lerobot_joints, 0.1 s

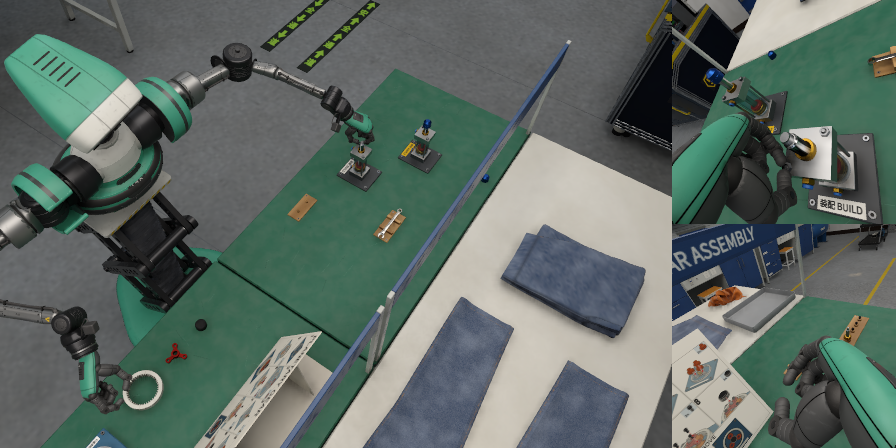R joints 98 95 -91 120 41 -58 127, 532 -441 272, 69 27 -67, 35 -94 -1, 6, tips 17 32 106, 18 62 108, 7 43 74, -9 40 66, -22 39 59. L joints 10 87 -11 80 70 -50 31, 477 639 127, -1 0 -100, -84 -54 1, 0, tips 17 -36 106, 19 -55 108, 6 -44 63, -10 -40 57, -22 -41 52. Torso joints 269. Base. Camera 1123 -468 1574, -30 45 -84, 82 57 2
{"right_j1.pos": 97.8, "right_j2.pos": 94.9, "right_j3.pos": -91.3, "right_j4.pos": 120.5, "right_j5.pos": 40.7, "right_j6.pos": -58.0, "right_j7.pos": 127.1, "right_grip.pos": 7, "right_thumb_x.pos": 16.8, "right_thumb_y.pos": 31.6, "right_thumb_z.pos": 105.9, "right_index_x.pos": 17.8, "right_index_y.pos": 62.4, "right_index_z.pos": 108.0, "right_middle_x.pos": 6.7, "right_middle_y.pos": 43.4, "right_middle_z.pos": 74.1, "right_ring_x.pos": -9.5, "right_ring_y.pos": 40.3, "right_ring_z.pos": 65.6, "right_little_x.pos": -21.6, "right_little_y.pos": 39.3, "right_little_z.pos": 59.1, "left_j1.pos": 9.7, "left_j2.pos": 86.7, "left_j3.pos": -11.2, "left_j4.pos": 79.9, "left_j5.pos": 70.0, "left_j6.pos": -50.0, "left_j7.pos": 30.7, "left_grip.pos": 0, "left_thumb_x.pos": 16.8, "left_thumb_y.pos": -36.3, "left_thumb_z.pos": 105.6, "left_index_x.pos": 18.7, "left_index_y.pos": -55.1, "left_index_z.pos": 107.6, "left_middle_x.pos": 6.3, "left_middle_y.pos": -44.4, "left_middle_z.pos": 63.1, "left_ring_x.pos": -10.1, "left_ring_y.pos": -40.5, "left_ring_z.pos": 57.2, "left_little_x.pos": -21.5, "left_little_y.pos": -40.8, "left_little_z.pos": 51.6, "t1.pos": 268.8, "forward.pos": 0.0, "left.pos": 0.0, "turn_left.pos": 0.0}

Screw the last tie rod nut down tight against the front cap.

{"right_j1.pos": 97.8, "right_j2.pos": 94.9, "right_j3.pos": -91.3, "right_j4.pos": 120.3, "right_j5.pos": 40.8, "right_j6.pos": -57.8, "right_j7.pos": 127.0, "right_grip.pos": 7, "right_thumb_x.pos": 16.9, "right_thumb_y.pos": 31.5, "right_thumb_z.pos": 105.9, "right_index_x.pos": 17.6, "right_index_y.pos": 62.6, "right_index_z.pos": 108.3, "right_middle_x.pos": 6.7, "right_middle_y.pos": 43.5, "right_middle_z.pos": 74.3, "right_ring_x.pos": -9.5, "right_ring_y.pos": 40.4, "right_ring_z.pos": 65.2, "right_little_x.pos": -21.4, "right_little_y.pos": 39.3, "right_little_z.pos": 58.4, "left_j1.pos": 10.4, "left_j2.pos": 85.4, "left_j3.pos": -10.3, "left_j4.pos": 74.2, "left_j5.pos": 87.3, "left_j6.pos": -46.7, "left_j7.pos": -0.9, "left_grip.pos": 0, "left_thumb_x.pos": 19.3, "left_thumb_y.pos": -44.3, "left_thumb_z.pos": 101.1, "left_index_x.pos": 20.9, "left_index_y.pos": -45.0, "left_index_z.pos": 102.1, "left_middle_x.pos": 6.3, "left_middle_y.pos": -44.4, "left_middle_z.pos": 63.1, "left_ring_x.pos": -10.1, "left_ring_y.pos": -41.4, "left_ring_z.pos": 56.7, "left_little_x.pos": -21.3, "left_little_y.pos": -41.4, "left_little_z.pos": 51.0, "t1.pos": 268.6, "forward.pos": -0.1, "left.pos": -0.2, "turn_left.pos": 0.0}
